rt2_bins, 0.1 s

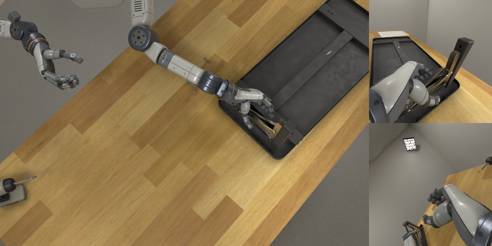R 466 -1 308, 22 98 0, 98 -22 0, 40, tips 15 19 124, 21 74 125, 4 75 126, -12 75 122, -28 77 109. L 560 544 77, 61 35 -71, 42 -90 -8, 60, tips 15 -9 124, 21 -84 126, 4 -85 125, -13 -85 121, -27 -85 110. Camera 956 315 1205, -33 -2 -94, 4 100 -3

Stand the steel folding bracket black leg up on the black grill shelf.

0 128 128 128 128 128 128 148 128 128 128 128 128 128 128 128 128 128 128 128 128 128 128 128 127 128 136 125 131 95 128 128 128 128 128 128 128 128 128 128 128 128 128 128 128
